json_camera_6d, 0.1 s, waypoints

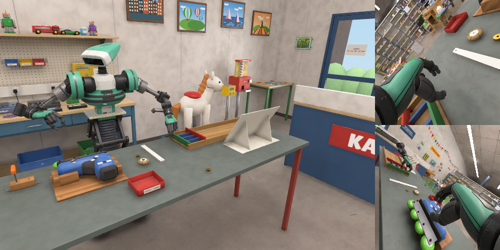R -727 7 1326, 57 78 25, 82 -54 -20, 33, tips 15 23 124, 24 71 125, 6 71 125, -10 40 66, -21 39 60. L -119 65 1614, 10 98 16, -26 -13 96, 50, tips 15 -14 124, 24 -79 125, 7 -80 125, -10 -41 66, -21 -39 59. Base. Camera 697, 2 -94 -33
{"right": {"position": [-0.727, 0.007, 1.326], "rotation": [0.026, -0.321, 0.947, 0.819, -0.535, -0.205], "gripper": 0.033, "thumb": [0.015, 0.023, 0.124], "index": [0.024, 0.071, 0.125], "middle": [0.006, 0.071, 0.125], "ring": [-0.010, 0.040, 0.066], "little": [-0.021, 0.039, 0.060]}, "left": {"position": [-0.119, 0.065, 1.614], "rotation": [-0.961, 0.137, -0.239, -0.257, -0.132, 0.957], "gripper": 0.050, "thumb": [0.015, -0.014, 0.124], "index": [0.024, -0.079, 0.125], "middle": [0.007, -0.080, 0.125], "ring": [-0.010, -0.041, 0.066], "little": [-0.021, -0.039, 0.059]}, "base": [0.000, 0.000, 0.000]}

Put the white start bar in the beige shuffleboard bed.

{"right": {"position": [-0.726, 0.007, 1.327], "rotation": [0.021, -0.316, 0.948, 0.821, -0.536, -0.197], "gripper": 0.034, "thumb": [0.015, 0.023, 0.124], "index": [0.023, 0.071, 0.125], "middle": [0.007, 0.071, 0.125], "ring": [-0.010, 0.041, 0.065], "little": [-0.021, 0.039, 0.059]}, "left": {"position": [-0.139, 0.071, 1.598], "rotation": [-0.997, 0.079, -0.020, -0.035, -0.196, 0.980], "gripper": 0.051, "thumb": [0.015, -0.014, 0.124], "index": [0.024, -0.079, 0.125], "middle": [0.007, -0.080, 0.125], "ring": [-0.010, -0.041, 0.065], "little": [-0.022, -0.040, 0.058]}, "base": [0.000, 0.000, 0.001]}
